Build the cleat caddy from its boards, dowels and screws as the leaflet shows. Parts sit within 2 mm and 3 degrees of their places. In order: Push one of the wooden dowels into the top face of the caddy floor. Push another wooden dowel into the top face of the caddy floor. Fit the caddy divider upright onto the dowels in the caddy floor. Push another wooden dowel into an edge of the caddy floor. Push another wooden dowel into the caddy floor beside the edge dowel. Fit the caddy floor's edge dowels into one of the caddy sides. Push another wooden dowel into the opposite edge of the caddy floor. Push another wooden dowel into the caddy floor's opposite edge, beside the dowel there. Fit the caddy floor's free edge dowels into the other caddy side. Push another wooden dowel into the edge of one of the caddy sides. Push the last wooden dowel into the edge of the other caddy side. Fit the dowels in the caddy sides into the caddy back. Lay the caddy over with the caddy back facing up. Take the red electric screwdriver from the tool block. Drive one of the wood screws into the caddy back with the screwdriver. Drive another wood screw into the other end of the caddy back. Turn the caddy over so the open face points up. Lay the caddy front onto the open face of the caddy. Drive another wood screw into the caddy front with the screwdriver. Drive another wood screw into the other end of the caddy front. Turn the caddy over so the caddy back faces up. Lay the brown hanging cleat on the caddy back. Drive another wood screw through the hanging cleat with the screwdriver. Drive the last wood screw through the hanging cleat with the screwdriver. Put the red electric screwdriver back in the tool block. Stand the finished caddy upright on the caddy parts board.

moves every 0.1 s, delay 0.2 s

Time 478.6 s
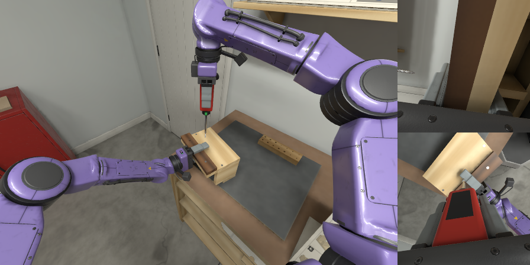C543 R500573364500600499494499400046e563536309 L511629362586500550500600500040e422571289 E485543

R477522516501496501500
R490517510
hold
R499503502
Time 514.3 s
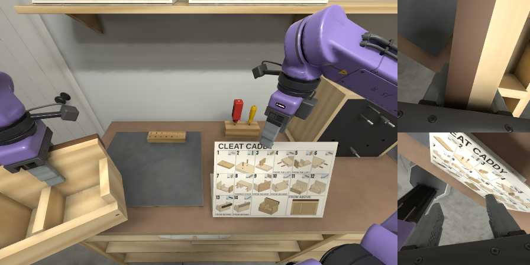C543 R548573322500600500571500570064e616550284 L418584303499600501543501410040e374552236 E485543

L501500500
L500503505
L497507512
L494514524
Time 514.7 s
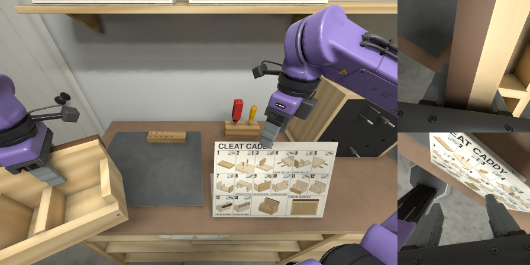C543 R548573322500600500571500570064e616550285 L418585304498600503543503410040e373553236 E485543

L492521535
L490526544
L489529549
L488531551
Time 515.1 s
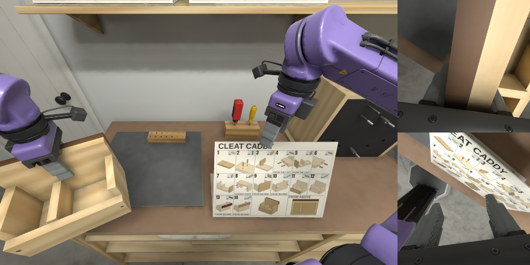C543 R548573322500600500571500570064e616550284 L415591314499600502543503410040e375554241 E485543

L489532552
L488533552
L489533551
L488534550499500500500
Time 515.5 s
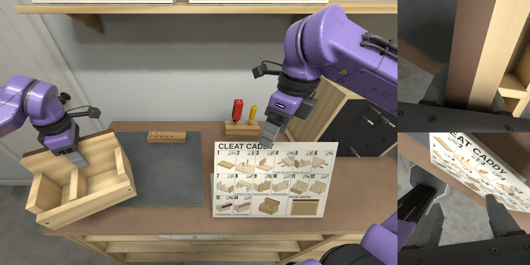C543 R548573322500600500571500570064e616550284 L412603330499600502543503410040e379556252 E485543

L489535549
L489537547
L490539545
L490540541
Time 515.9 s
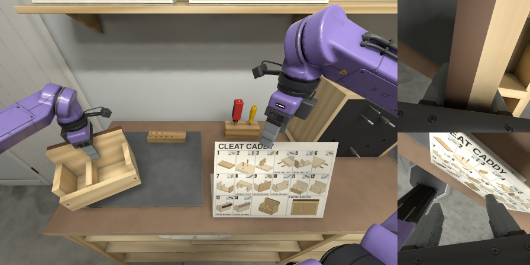C543 R548573322500600500571500570064e616550284 L408615347499600502543503410040e386561264 E485543

L491540536
L493538529
L495534522
L497528514
